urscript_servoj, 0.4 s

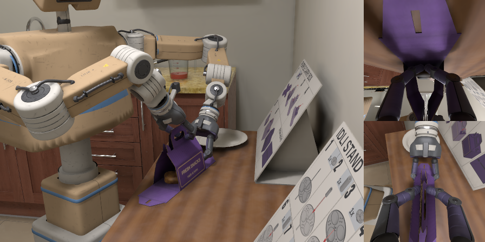R joints 81 11 -65 90 -72 2 161, 384 63 972, -4 66 -75, 100 6 -1, 9, tips 0 -15 143, 0 10 142. L joints 88 46 -105 109 -33 10 -24, 382 102 876, 5 -70 -71, 100 6 1, 0, tips 0 8 145, 0 -8 146. Torso joints 465. Base. Camera 944 -750 1323, -54 78 -30, 83 56 -4
servoj([1.4056, 0.1940, -1.1406, 1.5629, -1.2636, 0.0298, 2.8158]) # right
rq_move(238) # right
set_thumb([0.000, -0.015, 0.143]) # right
set_index([0.000, 0.010, 0.142]) # right
servoj([1.5348, 0.7990, -1.8393, 1.9016, -0.5716, 0.1792, -0.4139]) # left
rq_move(255) # left
set_thumb([0.000, 0.008, 0.145]) # left
set_index([0.000, -0.008, 0.146]) # left
set_torso([0.465])
set_base([0.000, 0.000, 0.0000])

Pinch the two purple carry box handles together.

servoj([1.3960, 0.1940, -1.1513, 1.5617, -1.2452, 0.0254, 2.8087]) # right
rq_move(255) # right
set_thumb([0.000, -0.003, 0.140]) # right
set_index([0.000, -0.004, 0.138]) # right
servoj([1.5317, 0.7838, -1.8438, 1.8920, -0.5793, 0.1754, -0.4070]) # left
rq_move(206) # left
set_thumb([0.000, 0.023, 0.149]) # left
set_index([0.000, -0.018, 0.149]) # left
set_base([0.000, 0.000, 0.0001])
